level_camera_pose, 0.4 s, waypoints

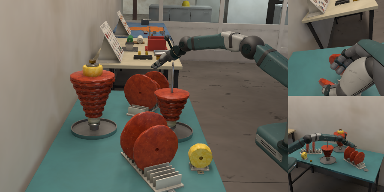R 63 417 1779, -79 61 0, 18 22 96, 36, tips 15 21 124, 21 72 125, 4 72 126. Base. Camera 665, 1 31 95, 100 -2 0
R516604695421561500518522596036t500500500i500500500m500500500 B500500500

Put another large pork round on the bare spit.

R515627696421561501518522596036t501501500
